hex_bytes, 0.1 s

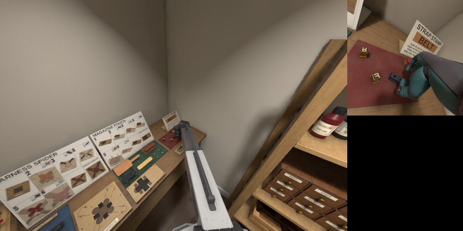R 26 784 825, -1 100 2, -40 -2 92, 10, tips 18 27 104, 18 69 105, 6 36 86, -9 31 79, -18 32 70. Base. Camera 1628, 0 56 83, 100 0 0

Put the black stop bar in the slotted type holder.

80C7F889E7FF8107D4F1E80083380080D7DA7F3800800800800800800800800800800800800
